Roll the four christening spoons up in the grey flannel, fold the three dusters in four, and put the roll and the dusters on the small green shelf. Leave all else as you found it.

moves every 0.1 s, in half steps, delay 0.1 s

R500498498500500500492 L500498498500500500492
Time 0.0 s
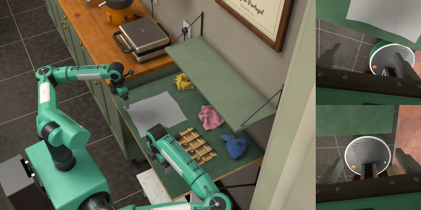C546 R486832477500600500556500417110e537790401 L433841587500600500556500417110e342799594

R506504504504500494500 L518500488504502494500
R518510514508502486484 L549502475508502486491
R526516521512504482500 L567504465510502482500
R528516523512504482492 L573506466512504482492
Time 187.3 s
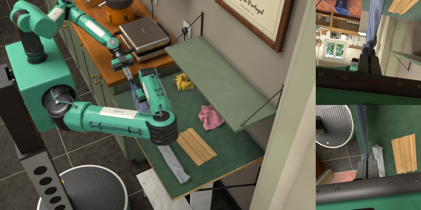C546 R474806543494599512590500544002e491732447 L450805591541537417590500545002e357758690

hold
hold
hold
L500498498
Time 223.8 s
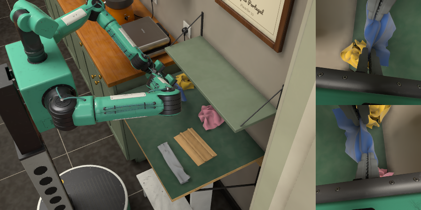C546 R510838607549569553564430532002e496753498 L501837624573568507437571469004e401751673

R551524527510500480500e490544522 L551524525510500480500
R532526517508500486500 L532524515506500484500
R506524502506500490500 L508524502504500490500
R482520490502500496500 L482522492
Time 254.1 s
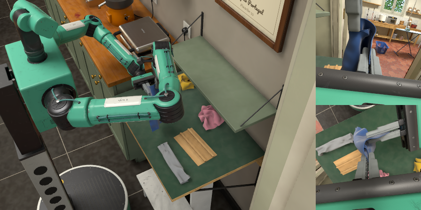C546 R485791561486599497475500597003e497730470 L476801560538496407407500462003e392776673

hold
hold
hold
hold
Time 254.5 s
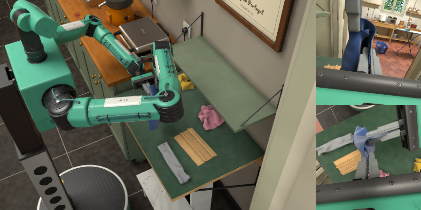C546 R485791561486599497475500597003e497730470 L476801560538496407407500462003e392776673

hold
hold
hold
hold
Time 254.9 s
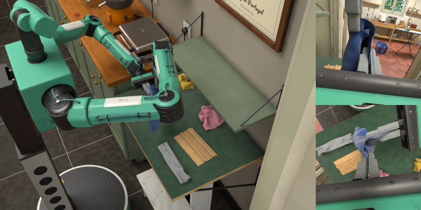C546 R485791561486599497475500597003e497730470 L476801560538496407407500462003e392776673

hold
hold
hold
hold
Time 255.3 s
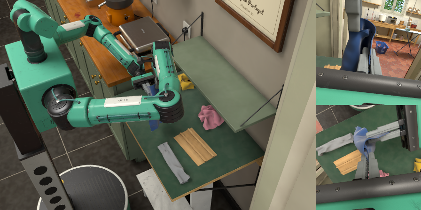C546 R485791561486599497475500597003e497730470 L476801560538496407407500462003e392776673

R498498500500502500500 L498498500502500500500
R498500500500510500500e498492504 L496498504508500502500
R496500500500520500500e498492500 L496498508512500506500
R496500500500526500500 L496496512516498506500
R498500500500526498500 L496498512518498506500
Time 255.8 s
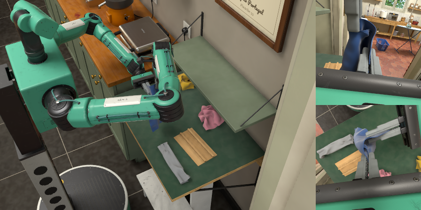C546 R485792561486599498483500599003e496728470 L476801561538501407407499462003e393772674

R498500500500526500500 L496498512516498506500
R498500502500526500500 L498496514516498506500
R498502502500526500500 L496498514516500506500
R498502502500526500500 L496498516516500506500
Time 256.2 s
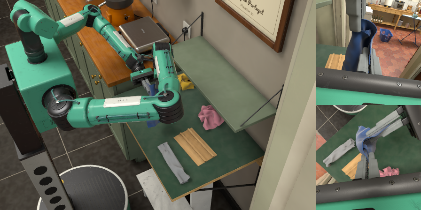C546 R485792561486599501503500600003e496729469 L476801564539515409408500460003e394761677

R498502504500526500500 L496498516516498508500
R498502504500526500500 L496498516516498508500
R496502504500526498500 L496498516516498506500
R498502504500526498500e500496504 L498498518516498506500
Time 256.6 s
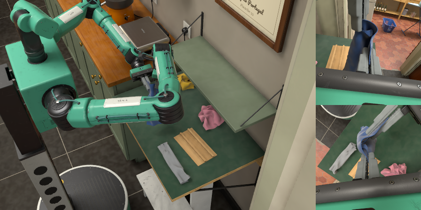C546 R485793562486599503523500597003e496729468 L475801568539527412409499459003e395748677

R498502506500526500500 L498498518516498506500
R498502504500526500500 L496498518518498506500
R498504506502526498500 L496498520520498506500
R496502506502526498500 L496498520520498506500
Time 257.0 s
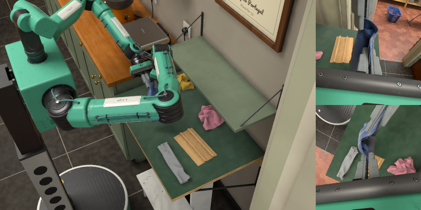C546 R485794563487599506542500591003e496728469 L475801572539540417409500458003e396734676

R496504508502526498500e500494506 L496498522520498506500
R496504510504524496500 L495498524520498506500
R494502514504526496500 L497498526522498506500
R494504514502526498500 L497500526522498506500
